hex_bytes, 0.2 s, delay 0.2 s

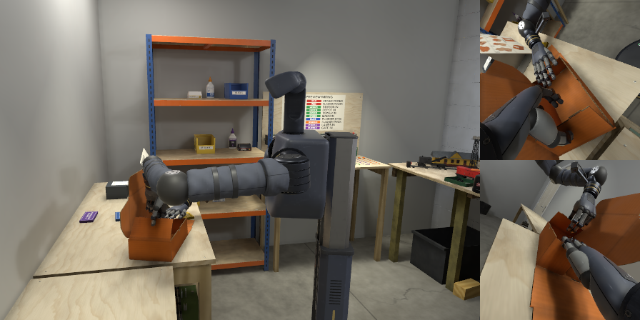R -263 599 1423, -8 84 -54, -27 -54 -80, 28, tips 51 105 74, 27 143 97, 4 153 102, -17 145 98, -40 123 85. L -302 485 1241, -13 94 -31, -6 -32 -94, 59, tips 16 -10 125, 24 -84 126, 7 -84 125, -10 -40 66, -22 -39 59. Base. Camera 607, 0 20 98, 100 -1 0

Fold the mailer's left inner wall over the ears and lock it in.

800800800800800800B007ED80F8008008008008008008008008008008008008007EE95877C9898378066127FD80F801800800800800800800800800800800800800800800800
